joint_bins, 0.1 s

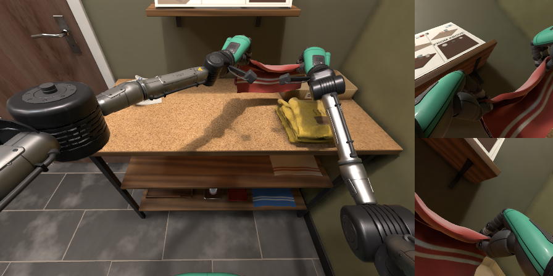R joints 44 19 -6 80 -9 -28 26, 767 -334 980, 77 -15 -62, 61 -11 78, 0, tips 15 38 125, 21 52 126, 4 53 126, -13 47 121, -28 49 110. L joints 93 3 -93 50 -25 -15 112, 765 -138 1008, 66 -42 -62, -52 34 -78, 0, tips 18 -37 125, 21 -51 126, 8 -48 126, -13 -47 122, -27 -49 109. Torso joints 210. Base. Head 0 38. Camera 156 2 1257, 68 0 -74, 0 -100 0

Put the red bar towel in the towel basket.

128 128 128 129 128 128 128 0 128 128 128 128 128 128 128 128 128 128 128 128 128 128 128 128 129 128 129 128 128 128 0 128 128 128 128 128 128 128 128 128 128 128 128 128 128 128 128 137 116 128 128 128
